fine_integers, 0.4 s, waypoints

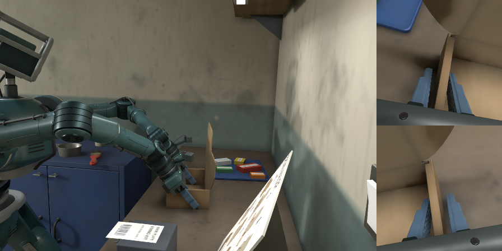R 634 -84 922, 63 0 -78, 3 -100 3, 24. L 629 127 923, 63 3 -78, 2 -100 -2, 24. Base. Camera 617 -1068 1352, -1 98 -18, 100 1 3
63443,-8439,92238,29494,642,10396,2392,62931,12722,92281,-29325,-229,-10406,2356,0,0,0

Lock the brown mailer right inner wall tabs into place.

63704,-8497,93080,29264,711,10763,2392,63231,12937,93131,-29119,-232,-10824,2356,-1,3,2
